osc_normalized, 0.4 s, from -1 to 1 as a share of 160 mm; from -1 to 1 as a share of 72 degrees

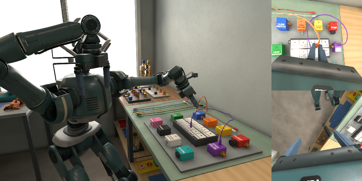R 300 -190 367, 0 0 -100, 0 100 0, 110. L 537 288 191, 48 29 -83, 58 -81 5, 10. Base. Camera 750 -601 519, -54 80 -27, 83 55 -3

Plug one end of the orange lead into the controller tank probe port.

[0.000, -0.002, 0.002, 0.000, 0.000, 0.000, -1.00, 0.243, -0.012, -0.390, 0.096, -0.080, -0.007, 1.00, 0.000, 0.000, 0.000]
